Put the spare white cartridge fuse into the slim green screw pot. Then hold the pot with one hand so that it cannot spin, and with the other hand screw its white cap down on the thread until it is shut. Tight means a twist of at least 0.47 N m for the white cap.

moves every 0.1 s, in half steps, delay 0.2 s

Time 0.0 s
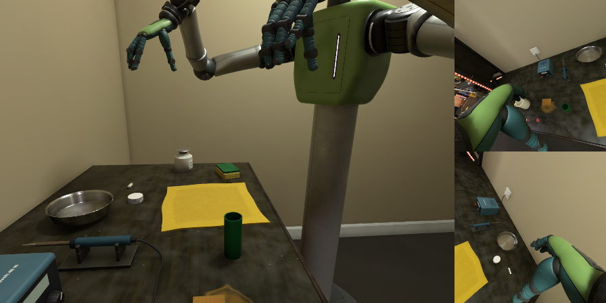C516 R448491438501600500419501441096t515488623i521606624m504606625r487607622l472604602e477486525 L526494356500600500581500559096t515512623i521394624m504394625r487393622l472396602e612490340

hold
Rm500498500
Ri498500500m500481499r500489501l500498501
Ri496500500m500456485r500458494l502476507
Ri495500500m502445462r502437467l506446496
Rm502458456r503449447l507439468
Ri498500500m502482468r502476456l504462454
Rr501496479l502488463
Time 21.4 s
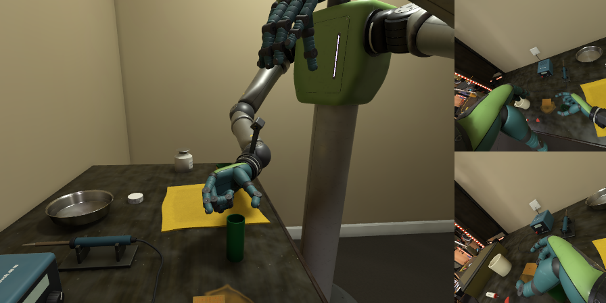C516 R504556351518525405402500481054t518502624i515598625m507544574r490540566l478539559e515530484 L526494356500600500581500559096t515512623i521394624m504394625r487393622l472396602e612490340

Rt498497499
Rt499503501i501500500
R500482500505496504500t500509501i500494502e489494504 L509500483
R498456501512490509500t500511501i500489501e474486510 L523500460
R497434502520484516500t500512500i500486501e450464509 L530500451
R497418502527478524500t500510500i500489500e419426502 L528498455
R498432501532472528500t500511500i500490500e407394492 L517500470
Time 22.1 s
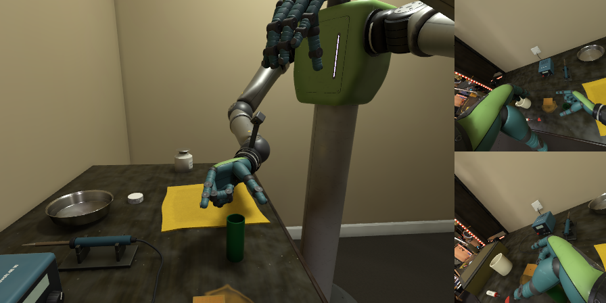C516 R504552351520530407402498478059t515497625i515599626m507544574r490540566l478539559e513529485 L528494352501600500581500559096t515512623i521394624m504394625r487393622l472396602e616489339

R498458501537468530500t500505500i500495500 L508500486
R499480503540468530500t500516499i501484499m500500498r500500498l500501498
R499490503539468533500t500503500i500498500m499500500r499500500l501500500
R500492500539466533500t500508499i500492499r500500499e468364458 L500500500
R500496500540466530500t500496500i500504500m500500501r500500501l500500501
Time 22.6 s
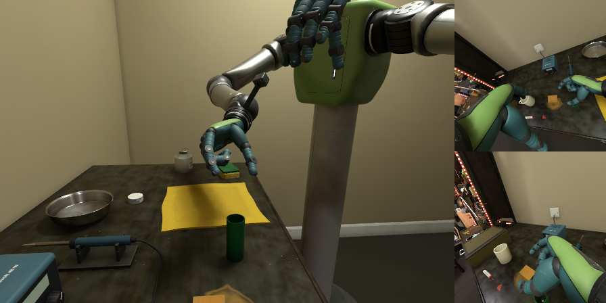C516 R504539352530562427414484452037t515511625i515582625m507544574r490540566l478539559e492503482 L532494345501600500581500559096t515512623i521394624m504394625r487393622l472396602e623488339

R500494500541466532500i500503500l500500501
R501494502541468532500t500495500e521394447
R500498500539468533500e526438456
R503506501539468533500t500499500e527482462
R505528502537470530500e527522467
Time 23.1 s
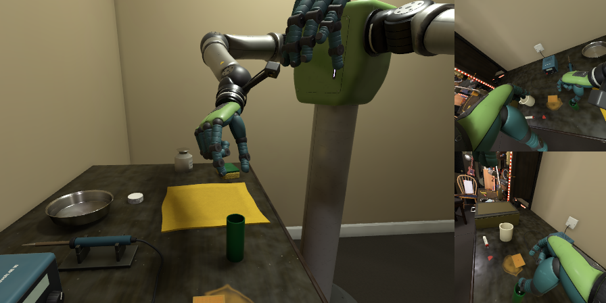C516 R504538354523590464439484422035t515513624i515582625m506544574r490540566l479539560e490470470 L532494345501600500581500559096t515512623i521394624m504394625r487393622l472396602e623488339

R505556502532474525500e529552470
R505566502525480520500e528562476
R503558501515486515500e522554486
R501538502507492508500e512536493
hold
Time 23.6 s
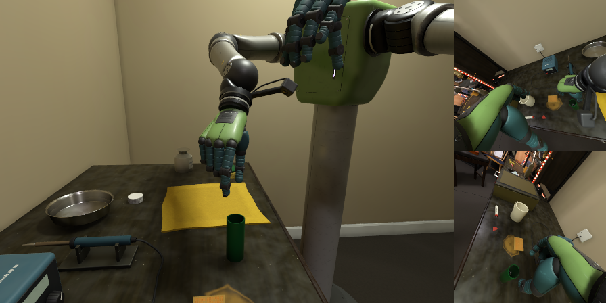C516 R504548355503600497464498407036t515512624i515582625m506544574r490540566l479539560e498476462 L532494345501600500581500559096t515512623i521394624m504394625r487393622l472396602e623488339

R500502500
R500500500
hold
hold
R502520499t500504500i500497500e508524498
R504538495t500503500e515546498
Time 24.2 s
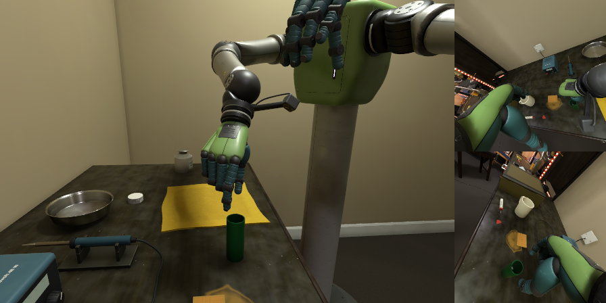C516 R504553356500600500467500406036t515512624i515582625m506544574r490540566l479539560e499481461 L532494345501600500581500559096t515512623i521394624m504394625r487393622l472396602e623488339

R506550494t500509499i500491499m500500498r500500499l500500498e521554497
R504550495t500503500i500497500m500500501r500500501l501500500e523552496
R503544498t500507500i500493500m500500499r500500499l500500499e521544497
R502532499t500498501i500502501m500500501r500500501l500500501e515530498
R500518500i500502500e509516500
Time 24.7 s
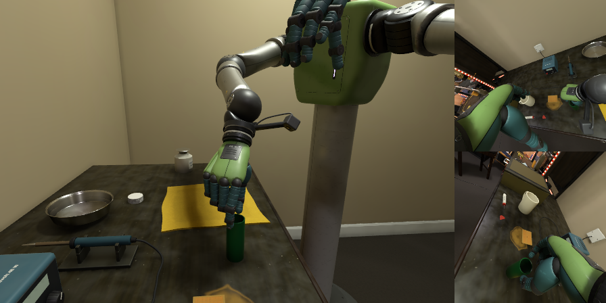C516 R505564355500600500467500406026t515518624i515576625m506543574r490540566l479539559e503491460 L532494345501600500581500559096t515512623i521394624m504394625r487393622l472396602e623488339

Rt500497500
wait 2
Rt500504500i500498500
Rt500506500i500495500
hold
Rt500505500i500496500
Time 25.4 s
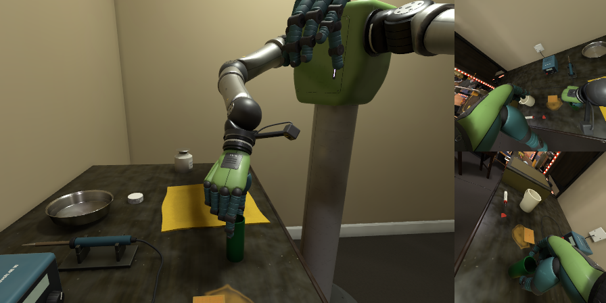C516 R505567355500600499467500406028t515518624i515577625m506544574r490540566l478539560e505495460 L532494345501600500581500559096t515512623i521394624m504394625r487393622l472396602e623488339

Rt500504500i500496500
Rt500504500i500496500
Rt500503499
Rt501510498i501490498m500500498r500500497l500500498
Rt501518495i502483495m500500497l501500497
Rt501519495i502481495m500500497r500500497
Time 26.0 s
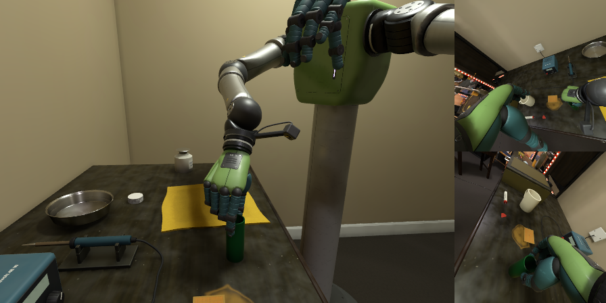C516 R505567355500600499467500406019t515524625i515572626m506544574r490540566l478539560e505495460 L532494345501600500581500559096t515512623i521394624m504394625r487393622l472396602e623488339

Rt501520495i502480495m500500497r500500497l501501497
Rm500500497r500500497
Ri503481495m500500497r500500497l501500498
Rt502520494m500500497r500500497l500500498
hold
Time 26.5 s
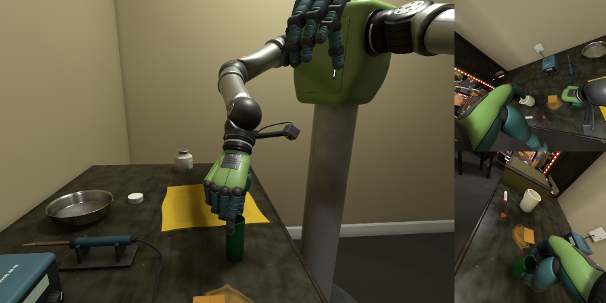C516 R505567355500600499467500406017t515525624i515570625m507544570r490540562l479540555e505495460 L532494345501600500581500559096t515512623i521394624m504394625r487393622l472396602e623488339

R500496500m500500497r500501497l500500498 Lt500498501i500502501m500503500r500503500l500502501
R499472503e492500507 Lt500492501i500508501m500508500r500509500l500506503
R498442505m500500497l500501498e481490515 Lt500489501i500511501m500512500r500512500l500508504
R492414518 Lt500493500i500506500m500511500r500510500
R489396534m500501498r499501499 L497502502503500501500t500495500i500504500m500505500r500505500l500505502
